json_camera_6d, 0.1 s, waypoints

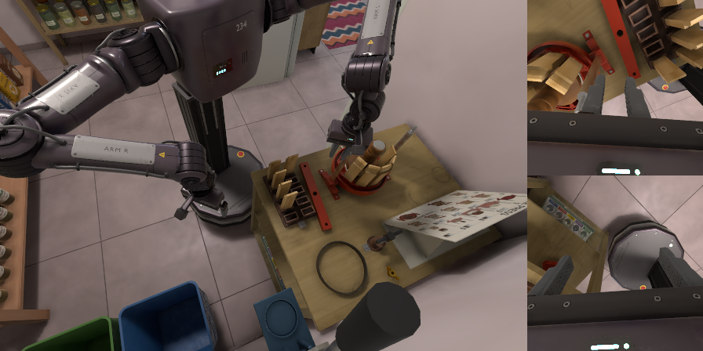R -179 100 779, -6 48 87, -93 -35 12, 110. L 229 -65 750, -6 48 87, -97 -23 6, 25. Base. Camera 1618, 6 -48 -87
{"right": {"position": [-0.179, 0.100, 0.779], "rotation": [-0.363, 0.805, -0.468, -0.930, -0.347, 0.124], "gripper": 0.110}, "left": {"position": [0.229, -0.065, 0.750], "rotation": [-0.227, 0.845, -0.484, -0.972, -0.229, 0.055], "gripper": 0.025}, "base": [0.000, 0.000, 0.000]}

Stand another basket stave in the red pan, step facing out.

{"right": {"position": [-0.180, 0.100, 0.779], "rotation": [-0.363, 0.805, -0.469, -0.930, -0.347, 0.124], "gripper": 0.110}, "left": {"position": [0.182, -0.078, 0.769], "rotation": [-0.524, 0.729, -0.441, -0.849, -0.486, 0.205], "gripper": 0.025}, "base": [0.000, 0.000, 0.000]}
